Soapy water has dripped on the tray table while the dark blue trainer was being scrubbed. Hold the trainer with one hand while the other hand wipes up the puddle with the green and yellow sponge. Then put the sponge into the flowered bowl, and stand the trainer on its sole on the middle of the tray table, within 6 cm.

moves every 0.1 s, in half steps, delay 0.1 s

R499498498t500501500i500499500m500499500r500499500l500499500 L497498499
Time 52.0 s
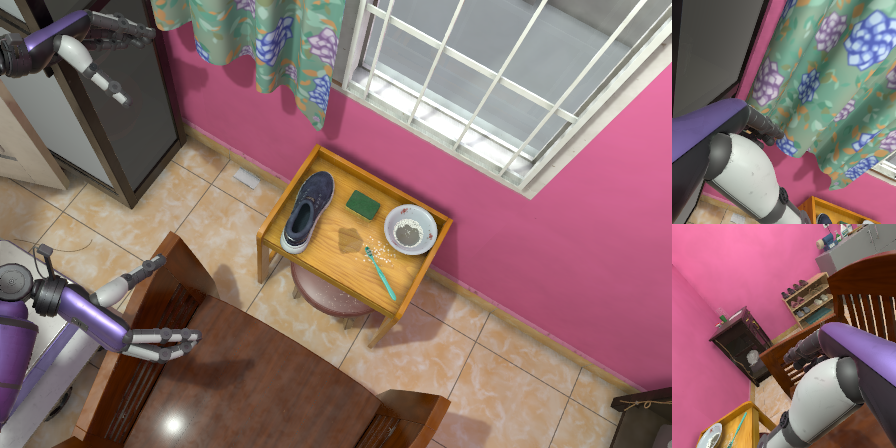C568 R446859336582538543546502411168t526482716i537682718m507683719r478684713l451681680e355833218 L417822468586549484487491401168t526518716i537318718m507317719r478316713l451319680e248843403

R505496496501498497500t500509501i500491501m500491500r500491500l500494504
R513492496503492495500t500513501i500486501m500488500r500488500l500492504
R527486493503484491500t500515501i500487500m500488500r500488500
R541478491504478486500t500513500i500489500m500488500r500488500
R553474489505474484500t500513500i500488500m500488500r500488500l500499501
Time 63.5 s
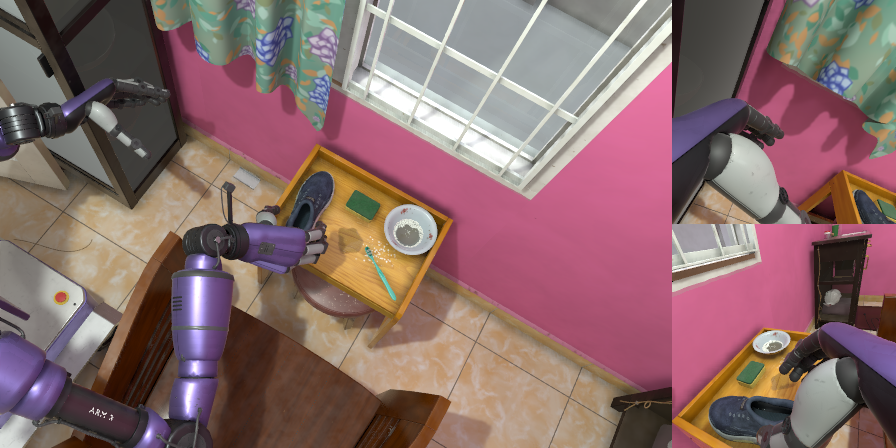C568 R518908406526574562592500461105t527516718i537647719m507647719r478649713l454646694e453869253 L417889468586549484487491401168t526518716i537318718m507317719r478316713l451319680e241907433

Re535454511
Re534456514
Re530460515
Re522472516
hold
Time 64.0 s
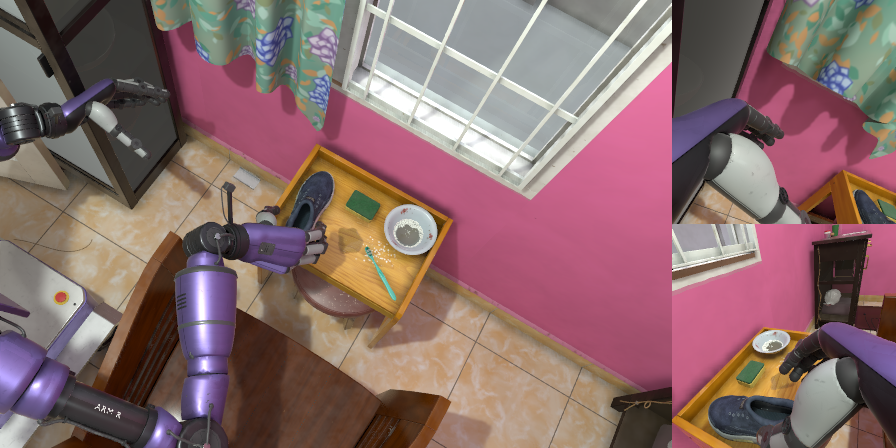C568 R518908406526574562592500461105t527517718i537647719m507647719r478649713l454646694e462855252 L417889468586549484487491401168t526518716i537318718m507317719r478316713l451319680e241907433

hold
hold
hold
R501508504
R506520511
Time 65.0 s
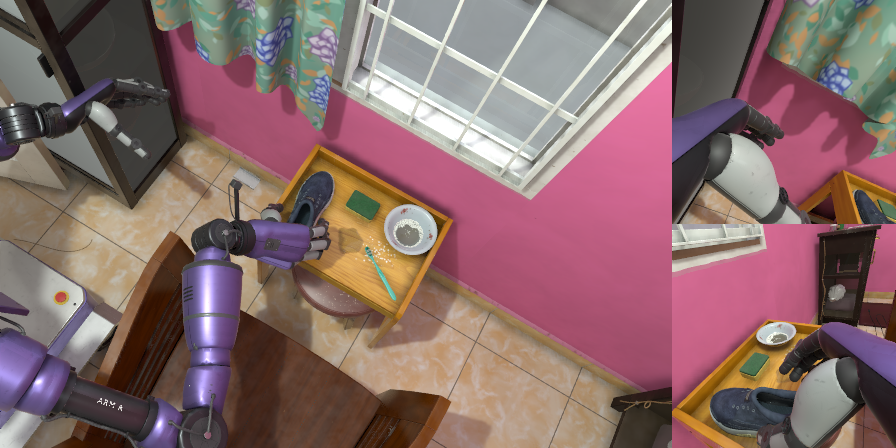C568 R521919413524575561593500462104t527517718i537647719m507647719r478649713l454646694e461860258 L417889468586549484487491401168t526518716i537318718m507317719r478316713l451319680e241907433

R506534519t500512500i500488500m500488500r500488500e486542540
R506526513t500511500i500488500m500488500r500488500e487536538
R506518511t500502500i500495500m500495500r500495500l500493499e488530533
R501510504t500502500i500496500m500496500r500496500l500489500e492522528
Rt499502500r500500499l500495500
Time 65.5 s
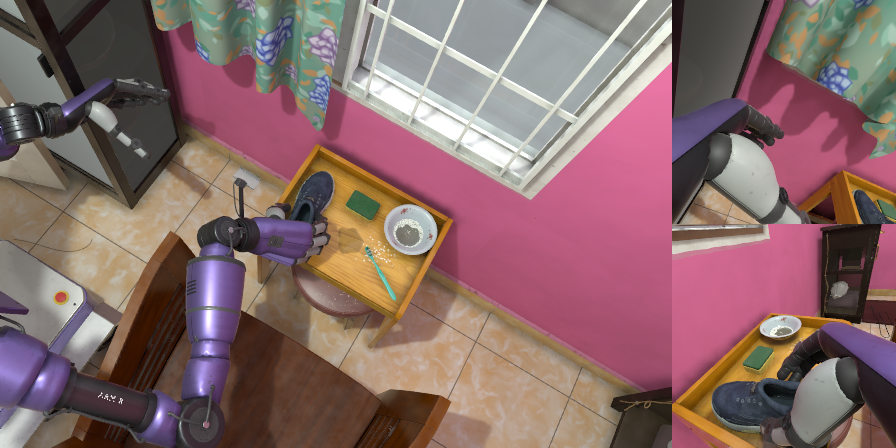C568 R523927418525575562593500462076t527530718i537632719m507632719r478634713l452641691e459867264 L417889468586549484487491401168t526518716i537318718m507317719r478316713l451319680e241907433

Rt500504500r500500499l500496500
R499498498t500502500i500498500m500499500r500499500l500493500
Rt501510498i500493499m500496499r500499500l500492500
Rt501520496i500488498m500494498r500498500
Rt502526495i500487498m500492498r500497500
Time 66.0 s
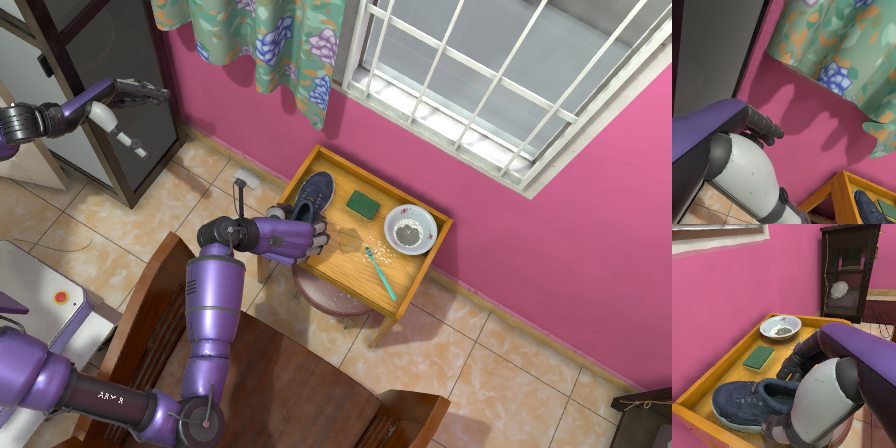C568 R523927418525575562593500462063t527538717i536626719m507629719r478633712l452629691e459867264 L417889468586549484487491401168t526518716i537318718m507317719r478316713l451319680e241907433

Ri500491498
Rt501521496i500487498m500489499r500497500l500495500
hold
Rt501522496i499486498m500488498r500497500l500495500
Rt501524494i499486497m500488497r500497500l500497500
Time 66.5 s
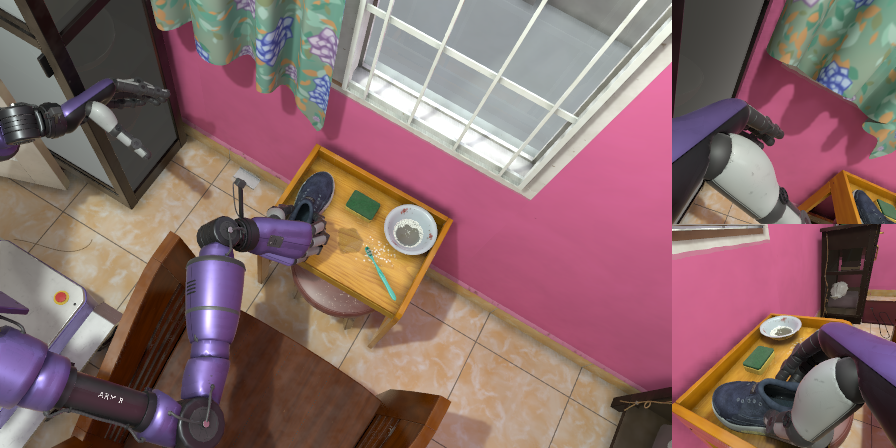C568 R523927418525575562593500462055t527543716i537621719m507627719r478630713l452624691e459867264 L417889468586548484487491401168t526518716i537318718m507317719r478316713l451319680e241907433

Rt501525494l500497500
Rr500497500
R499496498 Lt500496501i500504501m500504500r500504500l500503502
R499484496 Lt500489501i500512501m500512500r500512500l500509505
R498466494 Lt500489501i500514501m500512500r500512500
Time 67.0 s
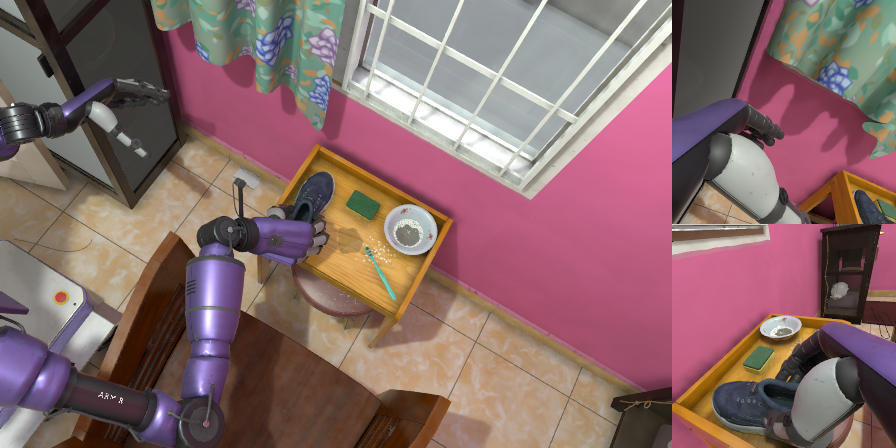C568 R523927418525575561593500462054t527543717i536621719m507626719r478629713l452622691e459867264 L417889468586549484487491401168t526516717i537321719m507320719r478319713l451321681e241907433

R497440492502502499500r500497499 Lt500487500i500511500m500512500r500512500l501507504
R496418493502500499500e516480510 Lt500488500i500510500m500512500r500512500l501509504
R486406496500492500500e525462498 Lt500493501i500502500m500502500r500507500l501506503
R475404502500482500500e528450489 Lt500497500i500501500m500502500r500502500l500502501
R465422509500472500500 Lt500495500i500501500m500502500r500502500l500502501
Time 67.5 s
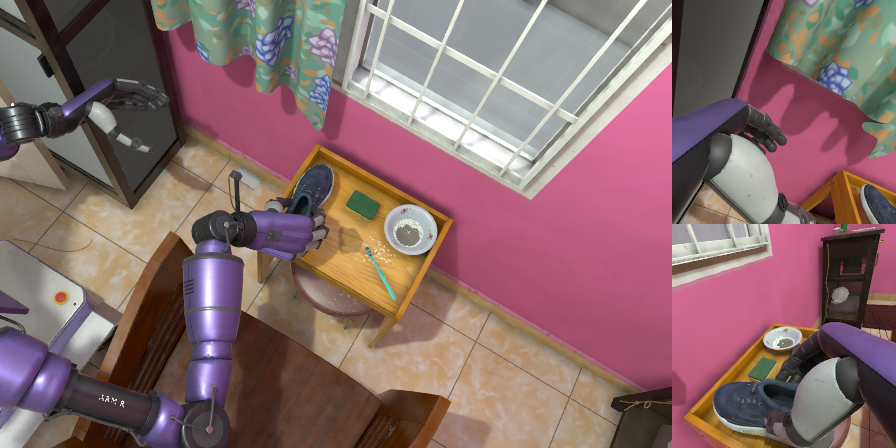C568 R521910417524574563594500465054t528543717i536621719m506625719r478628712l452622691e462860262 L417889468586548484487491401136t527498718i537337720m507335719r478337713l452335688e241907433

R461444515500464500500 Lt500484501i500508501m500507500l500502501
R458468518502462499500 L502496499501504502500t500499500i500499500m500501500
R456476519504462501500 L507492502503508503500t500505499i500500499m500501500
R456480519503464501500 L512486504506512506500
R458480520502464499500 L516482505508518510500
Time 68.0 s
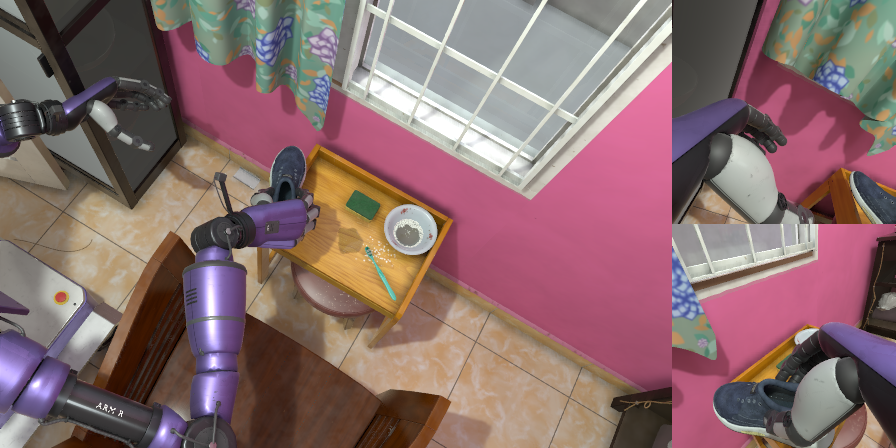C568 R508900423503575566600500496054t528543717i536621719m506625719r478628712l452622691e467844252 L418889468585550482483492402129t527494718i537339719m507339719r478339713l452337689e241906436

R456480521502464499500e510470499 L521478506511524513500t500501500
R456480521502464499500e511472503 L524478509511526515500
R458478520502464499500 L525476511511526515500
R458482518503464501500 L524474509511528515500
R458480520504466501500 L526472508511528513500
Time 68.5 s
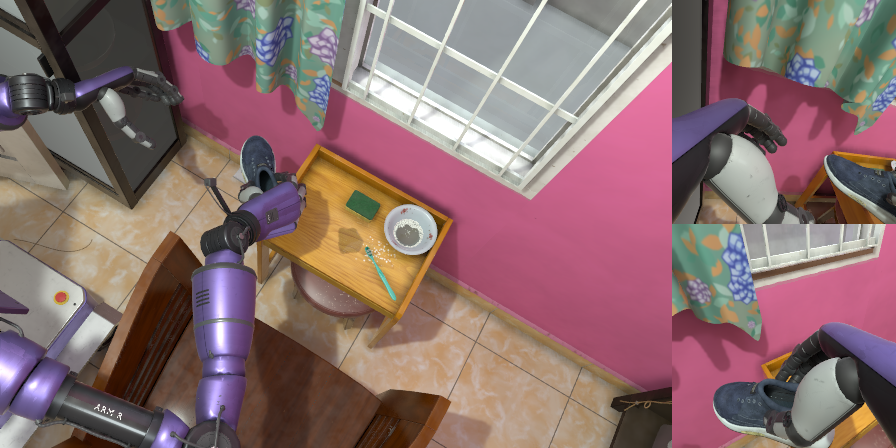C568 R495897429480575563595500530054t528543717i536621719m506625719r478628712l452622691e470832249 L424885469572562469462498407131t526497717i537340719m507340719r478339713l452337689e246894454

R458478520504466499500 L525472511511526513500e531424570
R457478523502466499500 L520476510507530515500e530420570
R458478525502466499500 L518480509503534516500
R456478525504468499500 L513488513499530517500
R509500489500512500500 L501500504498502501500t500499500i500501500m500501500
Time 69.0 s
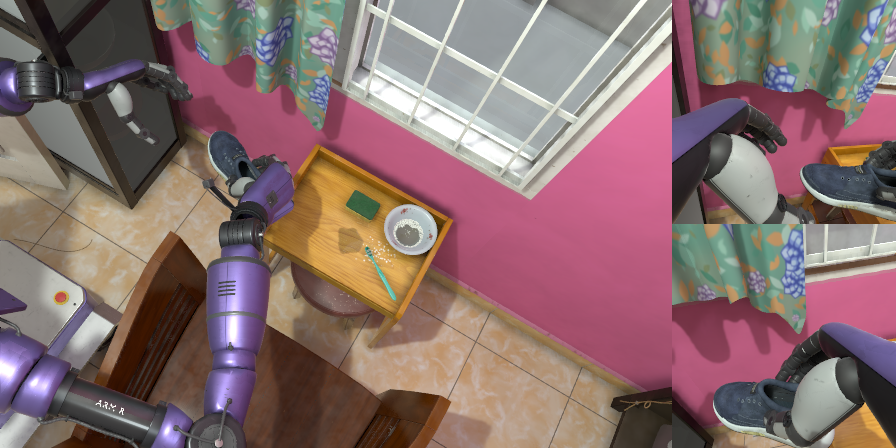C568 R482893435459575552580501560054t528543717i536621719m506625719r478628712l452622691e473827251 L428881470565570470454505411130t526496717i537340719m507340719r478339713l452337689e252883464

Rt499525494r501498500l500499500
hold
R500496500
R498498501500500500500
R497494492502498499500 L499498490t500501500i500499500m500499500
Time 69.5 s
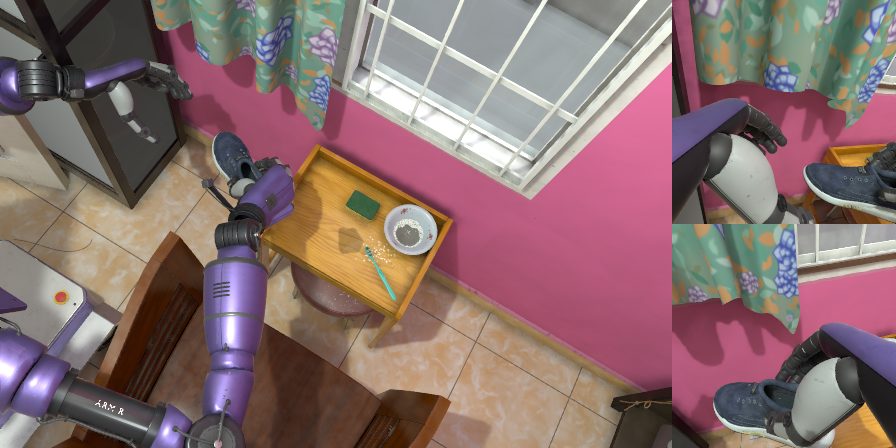C568 R485895434464575555585501553054t527543717i536621719m506625719r478628713l452621691e473827251 L428881470565569469454504411129t527496717i537341719m507341719r478339713l452337689e252883464

R491492486502494499500 L499494477501504502500
R482488478500488500500 L494494462499504504500
R473486469501480502500 L494490443499506504500e512494498
R464480461503476501500 L494490430499508504500e514494498
R462478456502472499500 L493488429500508506500e518494496
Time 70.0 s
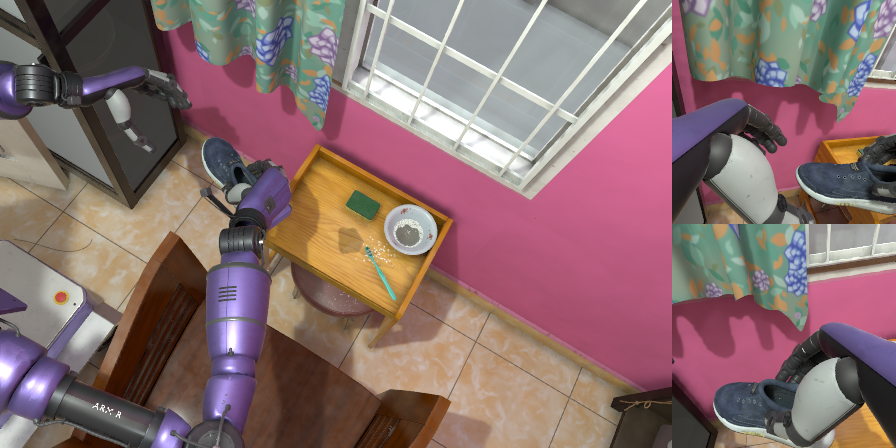C568 R479893429458575551578501563054t527543717i536621719m506625719r479628713l451621691e473821248 L427880461563571467451503413130t526497717i537340719m507340719r478339713l452337689e253883463

R455478454502470499500 L491490429500508506500e519494494
R446476459503468501500 L492490431500508506500e521494493
R437476468501470502500 L493492433500508506500e522492495
R434482486499476503500 L496492444500508506500
R437488502501484502500 L496494463499506504500
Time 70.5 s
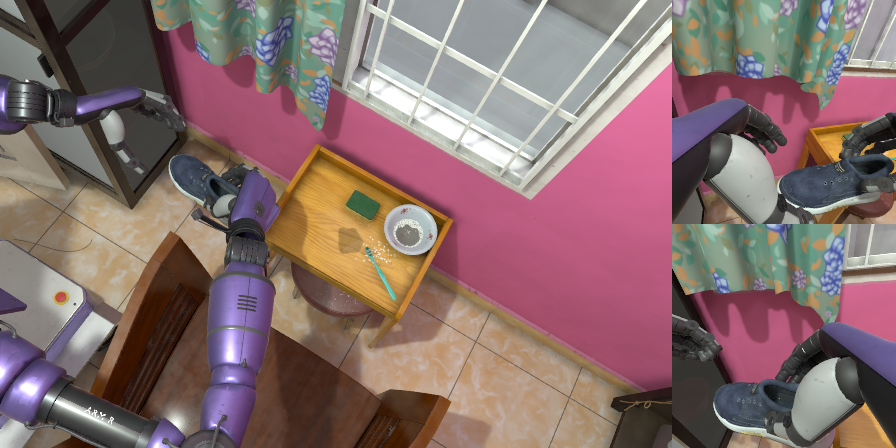C568 R465888418446575539558500581054t527543717i536621719m506625719r479628713l451621691e472807241 L425878443558573464447500415130t526497717i537340719m507340719r478339713l452337689e258883461

R451492512501492502500 L496498482
R468494513
R485494507
L499496498
hold
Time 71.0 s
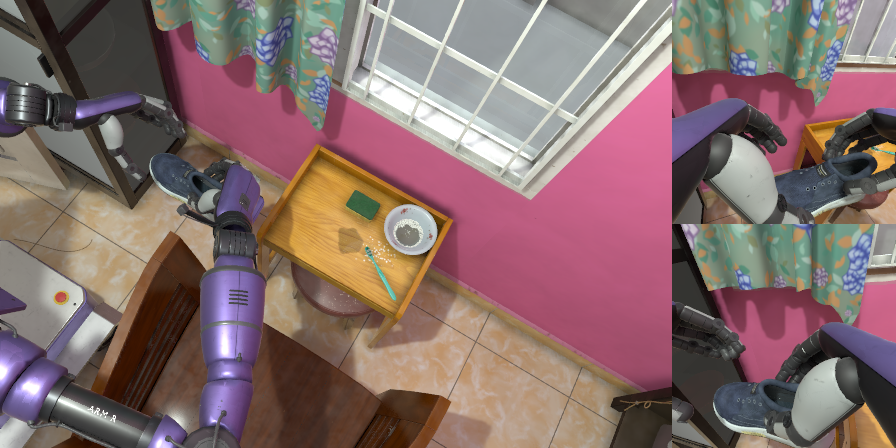C568 R455887421444575536554500584054t527543717i536621719m506625719r479628713l451621691e473811243 L425878440556574463445499417131t526497717i537340719m507340719r478339713l452337689e259882460

hold
hold
hold
L499498496
hold
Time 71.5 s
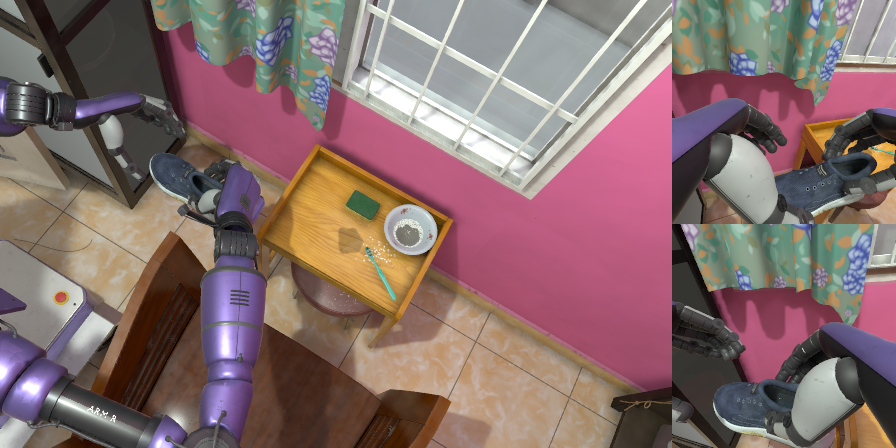C568 R455887421444574536554500584054t527543717i536621719m506625719r479628713l451621691e473811243 L425878440556574462445499417131t526497717i537340719m507340719r478339713l452337689e259882460

L499496496
hold
hold
L506510494
L513522487
